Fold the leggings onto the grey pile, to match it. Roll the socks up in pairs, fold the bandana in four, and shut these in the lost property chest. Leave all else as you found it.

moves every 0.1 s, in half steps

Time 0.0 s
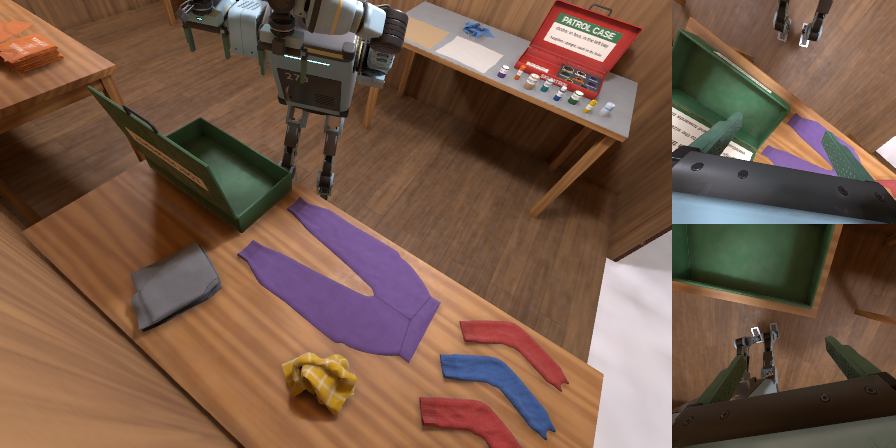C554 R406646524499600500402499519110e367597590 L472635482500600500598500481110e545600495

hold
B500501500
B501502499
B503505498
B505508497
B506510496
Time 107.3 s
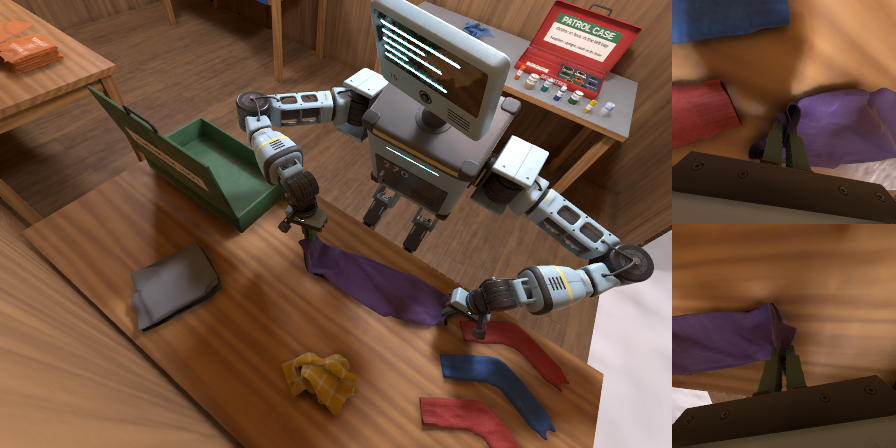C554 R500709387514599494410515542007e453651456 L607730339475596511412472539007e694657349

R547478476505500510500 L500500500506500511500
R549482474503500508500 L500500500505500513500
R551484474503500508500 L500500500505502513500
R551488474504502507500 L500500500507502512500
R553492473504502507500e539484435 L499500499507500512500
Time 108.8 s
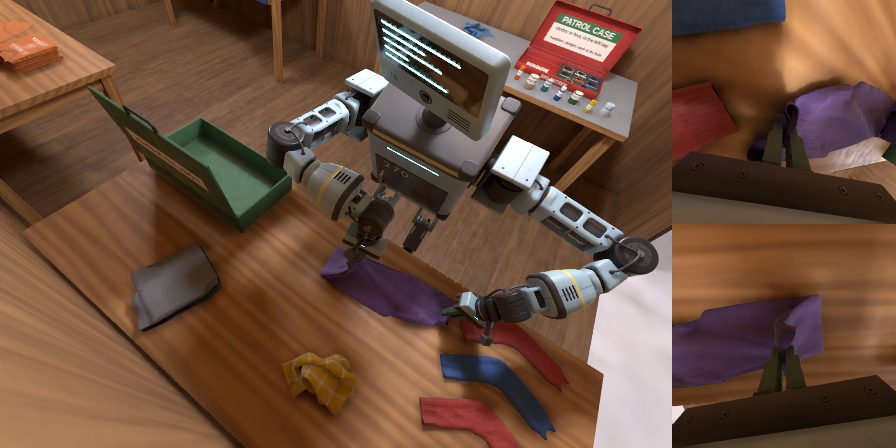C554 R534707370494600503410493544007e479645417 L606730339457588520420453537007e698656354

hold
hold
R518508489503500503500
R535518480504500507500
R542526479506500508500
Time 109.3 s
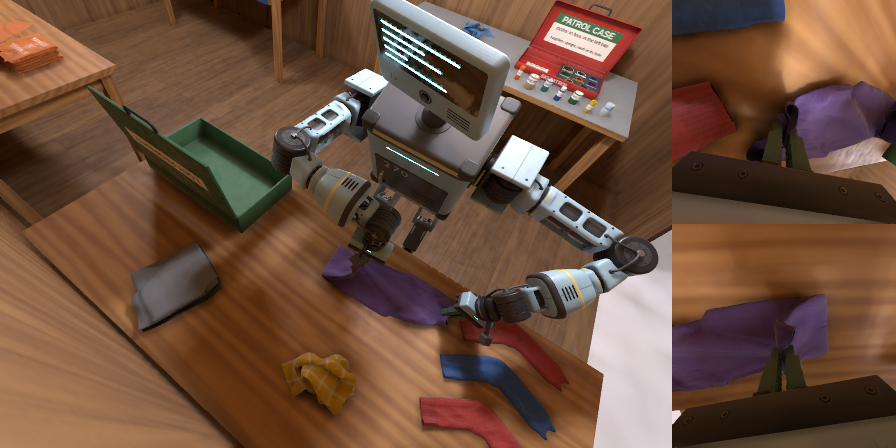C554 R539709367491599505411489543007e483646414 L606730339457588520420453537007e698656354

R540528480506502508500 L501500499
R535532483503502508500e548510469
R531534485503500508500e549510471
R528536485503500508500
R525538488503500508500
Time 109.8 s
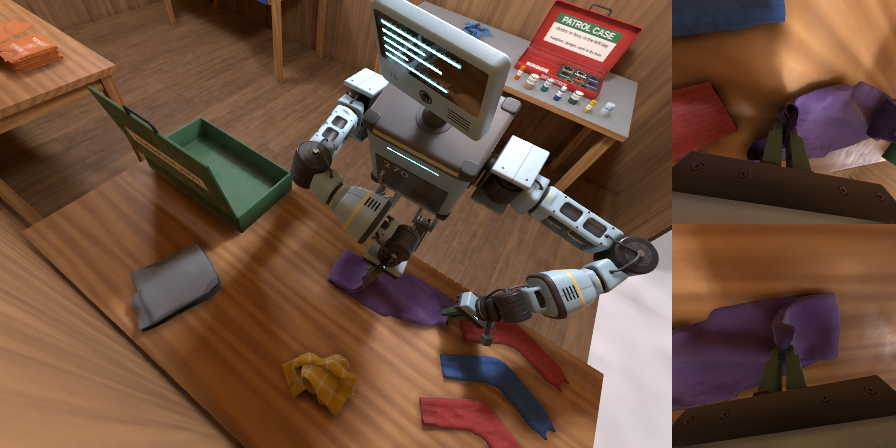C554 R547718363483598509412481544007e497649405 L607730339457588520420453537007e699656354

R520542491503500508500
R514542491503500508500
R510542495503502508500
R506540497503502508500
R504526498
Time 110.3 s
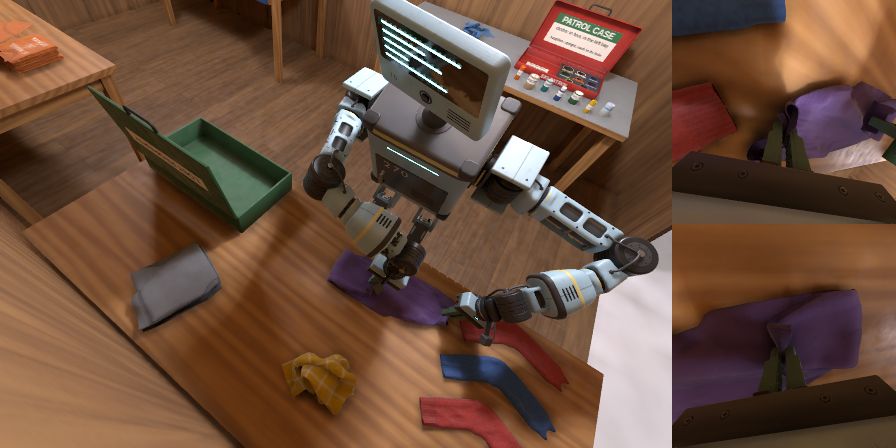C554 R550729361476596513414472544007e506656402 L607730339457588520420453537007e698656354

hold
hold
hold
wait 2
R501502499500500497506
R506502497498500496518
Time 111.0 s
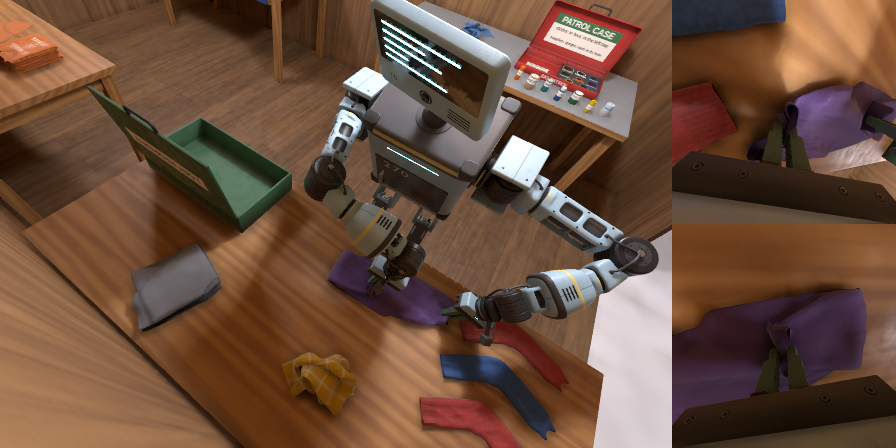C554 R551730361477597512414474544017e506657402 L607730339457588520420453537007e698656354

R510502495498498496500
R513502495498498496506
R518502492496500493500
R522500488494500489505e501498499
R526498486493500488500
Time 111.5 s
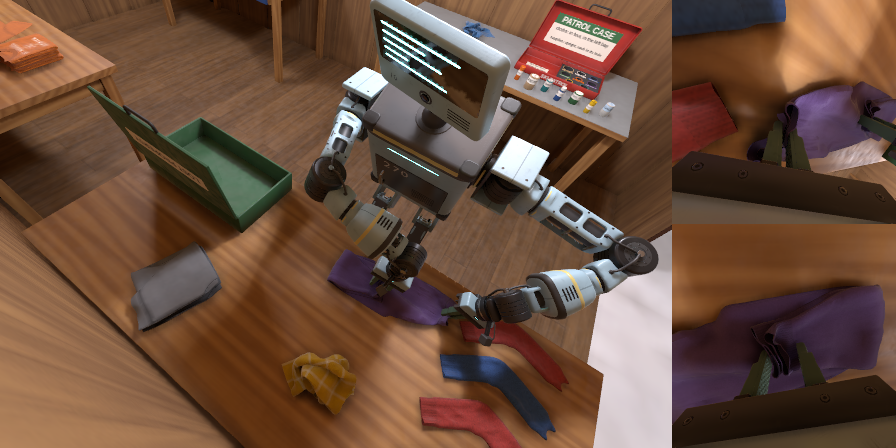C554 R555730359483598509412481544035e507657401 L607730339457588520420453537007e699656354

R526496486493500488500
R528496488495500487500
R526494486495500487500
R522492488493500488500
R517488491493500488500
